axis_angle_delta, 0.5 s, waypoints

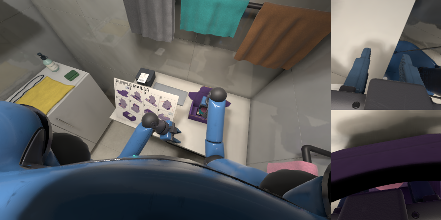R 509 -188 80, 25 -4 -97, -15 -99 0, 57. L 288 -30 98, 0 -61 -79, -100 -3 1, 46. Base. Camera 94 10 756, 47 7 -88, 15 -99 0

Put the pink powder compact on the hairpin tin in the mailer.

right position: -0.1 0.0 -3.8; rotation: 0.20 -0.95 0.25 0.1; gripper: 5.3
left position: 0.0 0.0 0.0
base: 0.0 0.0 0.0
